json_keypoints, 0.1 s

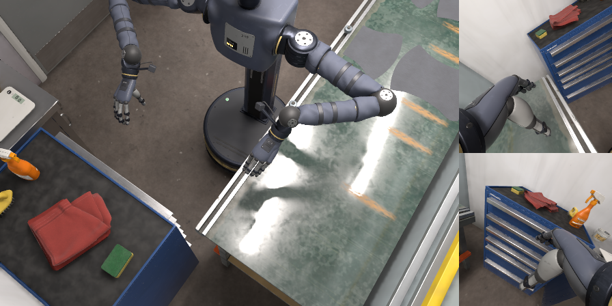R 503 -248 185, 22 28 -93, 97 4 24, 96, tips 15 -11 123, 21 104 125, 4 106 125, -13 106 122, -28 103 103. L 452 262 241, 7 -18 -98, -99 7 -8, 96, tips 15 9 124, 21 -102 125, 4 -103 125, -12 -104 122, -27 -101 104. Base. Camera 945 479 1581, -32 -21 -92, -52 86 -2
{"right": {"points": [477.1, -281.7, 297.4, 447.2, -250.5, 171.3, 559.7, -245.4, 199.3], "thumb": [15.3, -11.2, 123.3], "index": [21.0, 104.5, 124.7], "middle": [3.9, 105.6, 125.4], "ring": [-13.0, 106.3, 121.8], "little": [-28.2, 102.9, 103.1]}, "left": {"points": [443.7, 282.8, 358.8, 394.2, 265.9, 236.2, 509.4, 257.3, 245.7], "thumb": [14.6, 9.2, 123.9], "index": [21.0, -102.0, 125.5], "middle": [4.1, -103.3, 125.1], "ring": [-12.5, -103.5, 121.7], "little": [-27.3, -101.1, 104.0]}, "base": [0.0, 0.0, 0.000]}

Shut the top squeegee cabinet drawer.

{"right": {"points": [474.3, -281.7, 299.6, 444.4, -250.4, 173.7, 556.4, -245.3, 201.3], "thumb": [15.5, -12.6, 123.0], "index": [21.0, 105.5, 124.5], "middle": [4.0, 106.0, 125.4], "ring": [-12.9, 107.3, 121.9], "little": [-28.4, 104.2, 102.0]}, "left": {"points": [443.8, 282.8, 358.7, 394.4, 266.0, 236.2, 509.6, 257.4, 245.7], "thumb": [14.7, 8.4, 124.4], "index": [21.0, -103.5, 125.3], "middle": [4.1, -102.7, 125.1], "ring": [-12.4, -102.8, 121.7], "little": [-27.5, -102.1, 104.1]}, "base": [-0.1, 0.0, 0.000]}
